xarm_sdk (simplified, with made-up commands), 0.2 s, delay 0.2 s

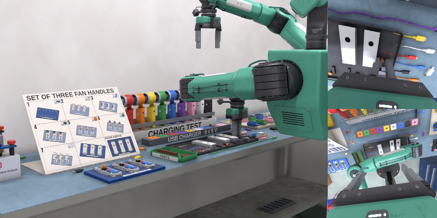R 536 34 1236, 0 0 -100, 0 -100 0, 110. L 527 -165 826, 0 0 -100, 0 -100 0, 18. Base. Camera -766 1495 1255, 73 -67 -15, -68 -73 0
right.set_servo_cartesian([536.0, 33.6, 1235.6, 180.0, 0.1, 0.0])
right.set_gripper_position(850)
left.set_servo_cartesian([527.5, -165.3, 826.3, -180.0, -0.3, -0.1])
left.set_gripper_position(136)
base.move(0.0, 0.0, 0.0)

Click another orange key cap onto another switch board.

right.set_servo_cartesian([535.8, 33.5, 1235.6, 179.9, 0.1, 0.0])
left.set_servo_cartesian([527.2, -165.6, 818.5, -179.9, -0.3, -0.1])
base.move(0.1, 0.1, 0.0)
